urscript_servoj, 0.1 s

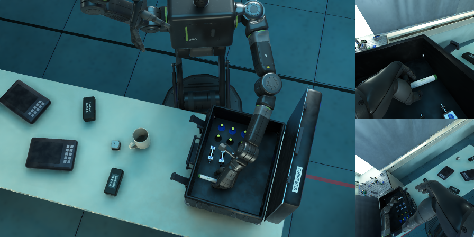R joints 163 39 -91 84 -66 110 -48, 322 -176 791, 45 62 -64, 48 -77 -41, 96, tips 15 -12 123, 21 106 124, 4 106 125, -13 107 122, -28 104 102. L joints 76 11 -75 37 98 -47 2, 671 22 203, -17 -44 -88, -93 36 0, 21, tips 15 -21 125, 15 -72 125, 6 -44 74, -10 -40 66, -21 -39 60. Torso joints 339. Camera 1208 -51 2073, -41 -4 -91, 3 100 -5
servoj([2.8428, 0.6893, -1.5823, 1.4716, -1.1478, 1.9118, -0.8325]) # right
rq_move(0) # right
set_thumb([0.015, -0.012, 0.123]) # right
set_index([0.021, 0.106, 0.124]) # right
set_middle([0.004, 0.106, 0.125]) # right
set_ring([-0.013, 0.107, 0.122]) # right
set_little([-0.028, 0.104, 0.102]) # right
servoj([1.3214, 0.1913, -1.3052, 0.6454, 1.7166, -0.8258, 0.0314]) # left
rq_move(198) # left
set_thumb([0.015, -0.021, 0.125]) # left
set_index([0.015, -0.072, 0.125]) # left
set_middle([0.006, -0.044, 0.074]) # left
set_ring([-0.010, -0.040, 0.066]) # left
set_little([-0.021, -0.039, 0.060]) # left
set_torso([0.339])

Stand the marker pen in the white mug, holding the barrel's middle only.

servoj([1.3226, 0.1888, -1.3034, 0.6400, 1.7172, -0.8270, 0.0283]) # left
rq_move(199) # left
set_thumb([0.015, -0.022, 0.125]) # left
set_middle([0.006, -0.044, 0.075]) # left
set_little([-0.022, -0.039, 0.059]) # left
